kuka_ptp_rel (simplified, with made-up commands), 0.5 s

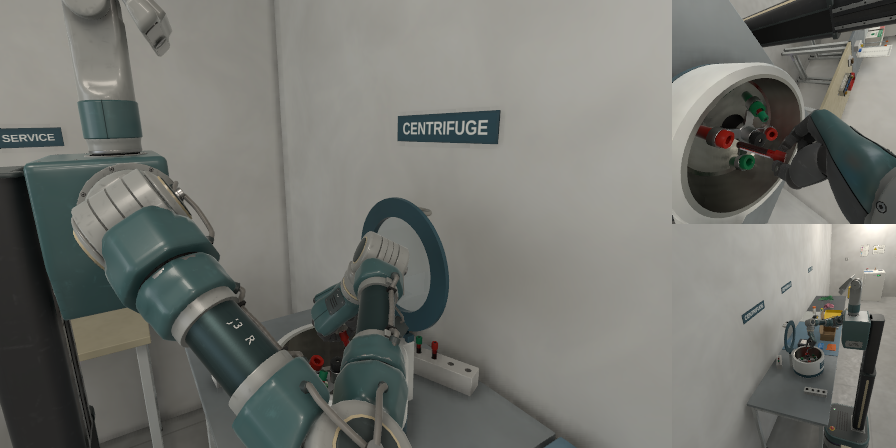R joints 30 51 -37 125 91 -83 -122, 383 -74 215, 46 48 -75, -88 34 -32, 4, tips 15 33 124, 16 58 125, 6 45 63, -10 43 56, -22 42 51. Torso joints 783. Base. Camera 59 -653 605, 46 85 -25, 87 -48 -3

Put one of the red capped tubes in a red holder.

PTP_REL {A1 -1.91, A2 0.32, A3 -0.46, A4 -2.14, A5 -0.61, A6 1.20, A7 -3.09}
GRIP(0.0)
